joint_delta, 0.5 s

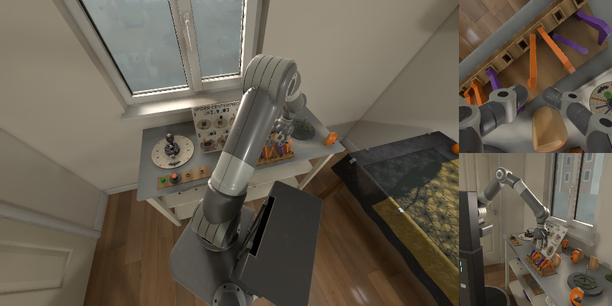R joints 92 36 -8 96 -3 58 -123, 5 -575 134, 8 0 -100, 100 2 8, 16, tips 0 -21 175, 30 124 157, 0 18 178, -30 120 161. Torso joints 788. Base. Head -63 53. Camera -27 90 829, 27 -54 -80, -89 -45 0

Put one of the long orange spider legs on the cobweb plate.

R497512499501500492506501t500499500i500500500m500500500r500505496 B500500500 E500500
